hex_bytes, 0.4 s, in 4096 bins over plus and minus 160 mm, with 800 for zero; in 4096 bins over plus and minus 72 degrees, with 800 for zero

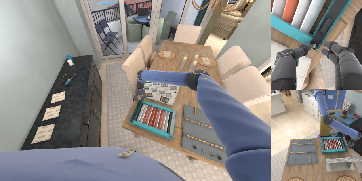R 45 885 623, 0 100 0, -99 0 -11, 31, tips 0 -27 176, 15 27 178, -15 26 178. Base. Camera 975, 0 76 65, 100 0 0

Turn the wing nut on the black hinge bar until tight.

8849987FB800800800C798007ED803800800800800800800800800800
